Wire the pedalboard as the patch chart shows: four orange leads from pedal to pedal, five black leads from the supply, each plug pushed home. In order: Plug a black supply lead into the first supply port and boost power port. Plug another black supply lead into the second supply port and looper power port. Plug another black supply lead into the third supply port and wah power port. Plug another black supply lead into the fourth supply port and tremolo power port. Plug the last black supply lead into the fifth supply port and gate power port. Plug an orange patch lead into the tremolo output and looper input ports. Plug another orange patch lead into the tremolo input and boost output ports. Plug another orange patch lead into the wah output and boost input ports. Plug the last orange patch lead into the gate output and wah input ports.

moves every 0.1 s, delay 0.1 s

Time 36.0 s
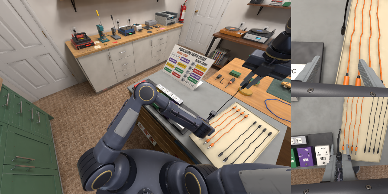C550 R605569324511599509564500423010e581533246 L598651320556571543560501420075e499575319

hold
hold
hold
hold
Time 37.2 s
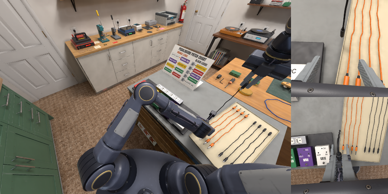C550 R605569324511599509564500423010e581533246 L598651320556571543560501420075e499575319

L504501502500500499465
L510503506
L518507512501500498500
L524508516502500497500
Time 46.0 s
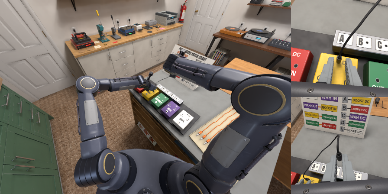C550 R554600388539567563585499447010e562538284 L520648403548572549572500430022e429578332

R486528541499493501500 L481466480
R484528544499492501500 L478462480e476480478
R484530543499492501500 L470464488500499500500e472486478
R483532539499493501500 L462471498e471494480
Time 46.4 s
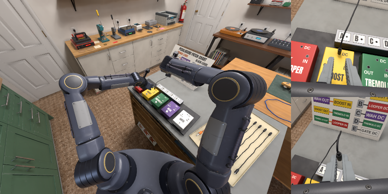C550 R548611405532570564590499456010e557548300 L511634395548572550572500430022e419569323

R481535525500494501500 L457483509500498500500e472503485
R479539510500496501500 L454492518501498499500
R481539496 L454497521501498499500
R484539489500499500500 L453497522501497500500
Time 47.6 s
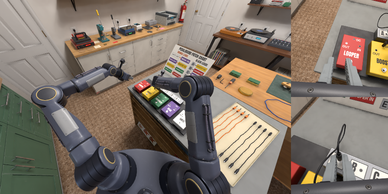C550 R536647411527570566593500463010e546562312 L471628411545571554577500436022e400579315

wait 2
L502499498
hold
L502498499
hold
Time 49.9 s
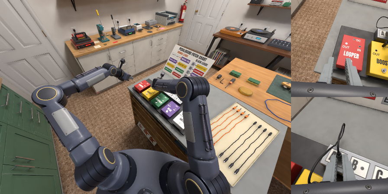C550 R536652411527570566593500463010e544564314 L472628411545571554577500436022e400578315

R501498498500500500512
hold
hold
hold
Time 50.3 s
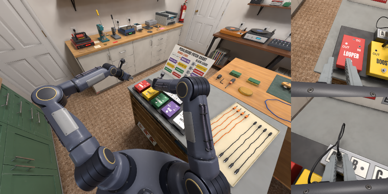C550 R536652411527570566593500463022e545564314 L472627411545571554577500436022e400578315

hold
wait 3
R499494494
R496487488
R494477482
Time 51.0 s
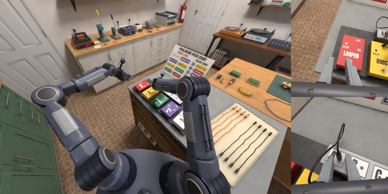C550 R536650410527570566593500463022e544561312 L472628411545571554577500436022e400578315

R493470478
R492462477
R493455477
R498455473498501501500
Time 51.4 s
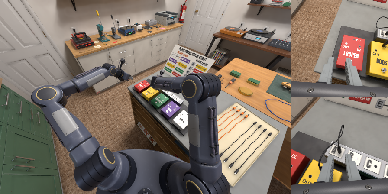C550 R532637401527570566593500463022e547551302 L472628411545571554577500436022e400578315

R505459468496502503500
R518476463493504506500
R529491459491506508500
R536501457489506509500
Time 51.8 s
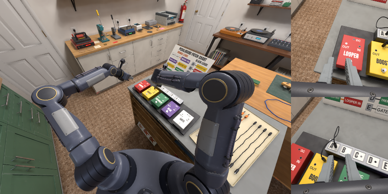C550 R536623388525576560591503459022e557541290 L472628411545571554577500436022e401578315

R538504456488506510495
R537505457488506510500
R538505456488507510500
R537505456488507510500
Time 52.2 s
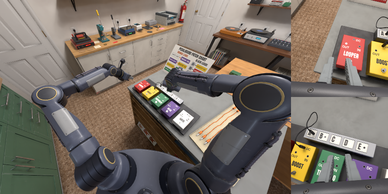C550 R551625370518587545587508451017e571537278 L472628411545571554577500436022e400578315

R538504456488506511500
R537504456488506511500
R537504456488506510500
R537504456487507510500
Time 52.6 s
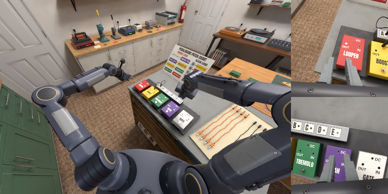C550 R566626352507595529581512442017e580535265 L472628411545571554577500436022e400578315

R536504456488507510500
R536504456488506510500
R536503457488506510500
R536502458488506510500
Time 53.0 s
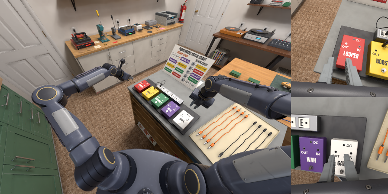C550 R580628334495599512573512433017e584535256 L472627411545571554577500436022e400578315

R535502457488506509500
R535502457488506509500
R534502457488506510500
R535502457489506510500
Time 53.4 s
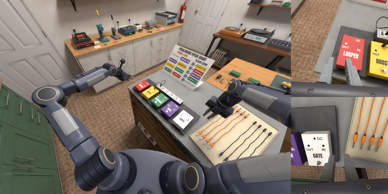C550 R595629316481598497565510425017e585535252 L472627411545571554577500436022e400579316

R535502457488506509500
R536502457488506509500
R535503458488506510500
R534509458488506511500
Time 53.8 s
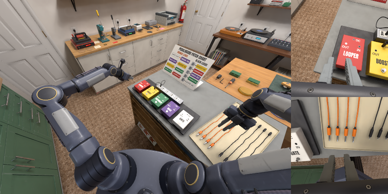C550 R610630299466593484557506418017e589537255 L472628411545571554577500436022e400579315

R531517461487505511500
R525529467488504512500e532525528
R517538476489503512500
R509544484491502511500
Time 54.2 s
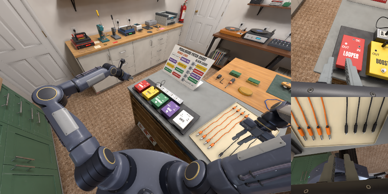C550 R621639284449581472550501414017e601547266 L472627411545571554577500436022e400579315

R503542493494500509500
R499535496496500507500
R499523498497500504500
R499512499
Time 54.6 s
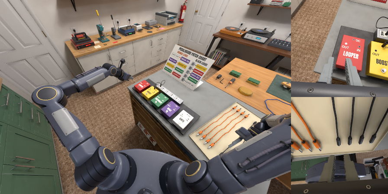C550 R622655281439571466549500413017e610559275 L472627411545571554577500436022e400578315

hold
hold
hold
hold
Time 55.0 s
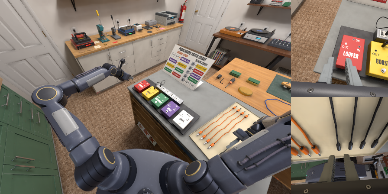C550 R623657281439571465549500413017e611559275 L472627411545571554577500436022e400578315

hold
R499499499
hold
R499499500
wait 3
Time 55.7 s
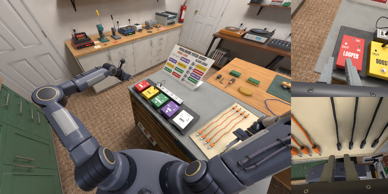C550 R622657281439571465549500413017e611559275 L472627411545571554577500436022e400578315

R496502497
R491504494
R486508491
R483511489
R485514491
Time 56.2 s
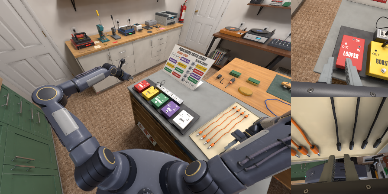C550 R618660279439571465549500413017e610558275 L472627411545571554577500436022e400578315

R490515493
R494514496
R498511498
R499506499
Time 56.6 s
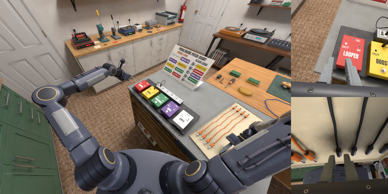C550 R614666277439571465549500413017e611560276 L472627411545571554577500436022e400578315

hold
hold
R500500499500500500483
hold
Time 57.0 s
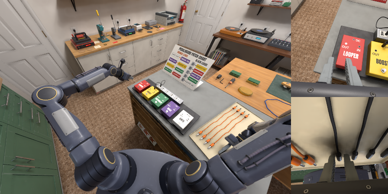C550 R615667277439571465549500413017e612561276 L472627411545571554577500436022e400578315

hold
R499499500
hold
hold
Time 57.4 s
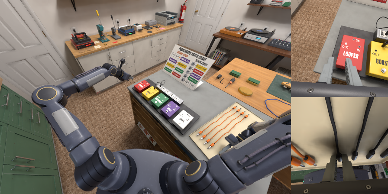C550 R614667277439571465549500413010e612561276 L472627411545571554577500436022e400578315

hold
hold
R500490499
R503480500501500498500
R510467505505500494500
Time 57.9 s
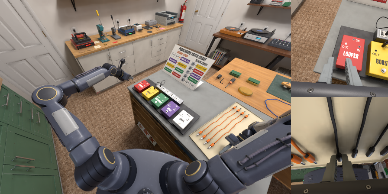C550 R615663277439572465549500413010e610558275 L472627411545571554577500436022e400578315

R518458509508499490500
R525455513510498485500
R530455516512498482500
R531456517513498482500
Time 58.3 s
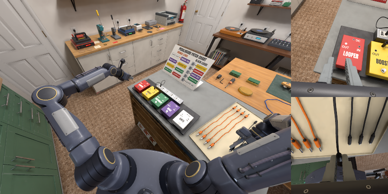C550 R625645283456586475551502414010e600545264 L472627411545571554577500436022e400578315

R533456518513498482500
R534457519513497482500
R535458519513498481500
R538459520514498481500
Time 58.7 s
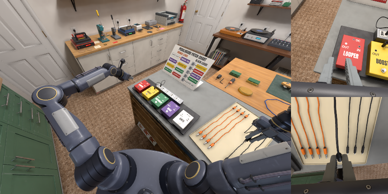C550 R639628291481598491555503416010e591538255 L472627411545571554577500436022e400578315

R539461521514498481500
R541464522513498481500
R542465523513498481500
R544466524513498481500
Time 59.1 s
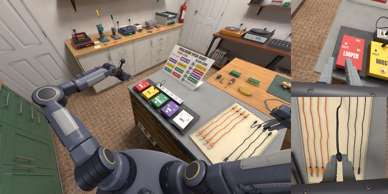C550 R656612300508599510558504419010e588537251 L472627411545571554577500436022e400578316

R545469525513498481500
R547470526514498481500
R548472526514498481500 L501499498500500500540
R546473524513498481500 L506499494500500500540
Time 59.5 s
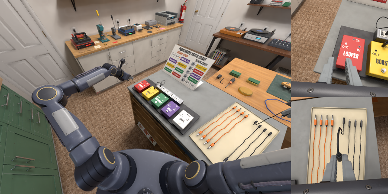C550 R676599311533590529561503421010e590538253 L472627411545571554577500436022e400578315

R544474524512498482500 L513500487500501500540
R540475521511498484500 L523500479500502500540
R536477519510499487500 L532500472500502500540
R530478515507499491500 L537501468500502500540e512481497
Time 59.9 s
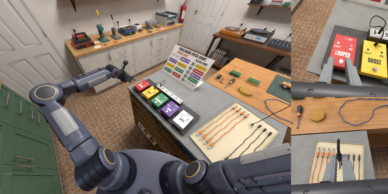C550 R693589320551575542564500423010e595541257 L481628404546571553575500434030e403573314

R523478512504499495500 L538501466500502500540e514481498
R518479510 L538501466500502500531
R514480508 L538501466500502500500
R510486505 L537502467500502500500
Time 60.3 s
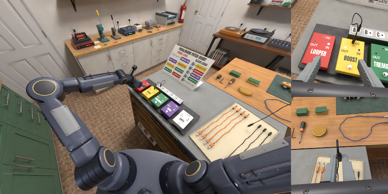C550 R701581325554571545565500424010e600546263 L497629390547571552574501432075e410564313

R506488503 L539501465500503499500
R499490501 L539501465500503499500e523486502
R492491499499500500500 L538501466500502500500e523490504
R485490498498500501500 L538501466500502500500e525491506
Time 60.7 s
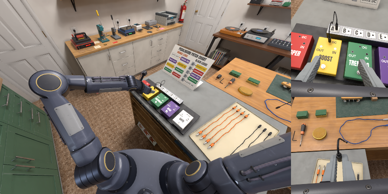C550 R702576326554571545565500424010e601547264 L513629376550570551571500430075e420557313

R480490498498500503500 L538501466500502500500
R475490498498500504500 L537502467499502500500
R471491497496500504500 L538501466499503500500
R465493497496500505500 L538501466500503500500
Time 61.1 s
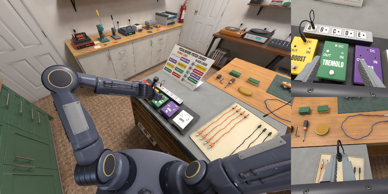C550 R693573326550575542564500424010e596543262 L530630362551571549569500427075e431554316

R461495497495500506500 L537501466
R455496497495500506500 L538501465500502500500
R451497497494500507500 L539501466500503500500e533506511
R445497497493500508500 L538501466e535507511
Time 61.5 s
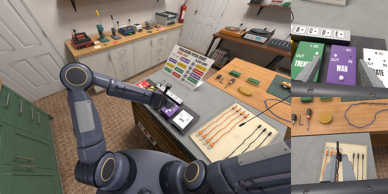C550 R675572325544582536564500423010e588537256 L546631348553571547566501425075e445555320

R442496497493500509500 L537501467500502499500
R439496496493500509500 L539500465500503499500
R440496495492500509500 L538501466
R439496496492500509500 L538501466500502500500
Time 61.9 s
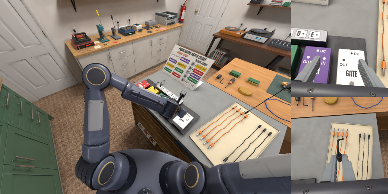C550 R651571324533590528564500423010e583534248 L562632334554571545564500423075e461557322

R440497497493500509500 L538502467500503500500
R443497497493500508500 L539505469
R447497497493500508500 L540509471500502500500
R452497497494500508500 L541516477e545520496
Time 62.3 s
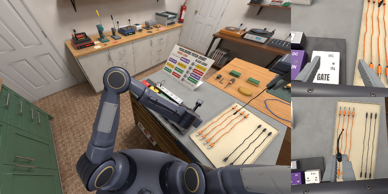C550 R628570323523596518564499423010e581534244 L579634321555571544562500421075e479560320

R457498498495500507500 L540522483500502499500
R462499498495500506500 L536529491
R467499498496499505500 L531530497
R472499498497499504500 L523526501
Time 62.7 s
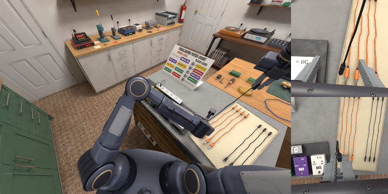C550 R613569323515598512564499423010e581534244 L595646317556571543561500420075e496571318

R478499498498500503500 L514517502
R482499499498500503500 L506508501
R487498499 L501502500
R493498499499500501500
